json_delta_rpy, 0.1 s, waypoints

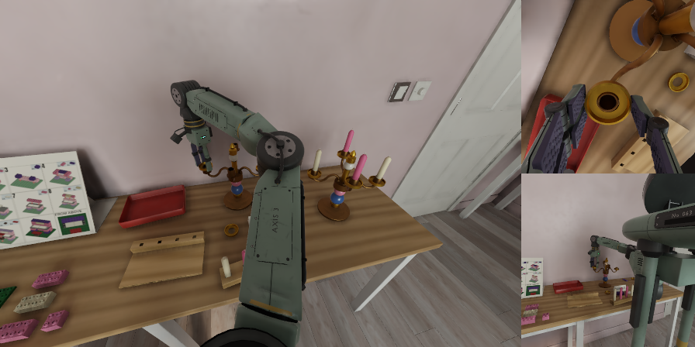R 828 65 200, -1 -2 -100, -87 -50 2, 50. Base. Camera 241 -19 561, 78 -18 -59, -22 -98 0

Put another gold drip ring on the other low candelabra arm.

{"arm": {"position": {"x": -0.1, "y": -0.9, "z": -12.3}, "grip": 0.34}, "base": {"forward": 0.0, "left": 0.6, "turn_left": 0.0}}
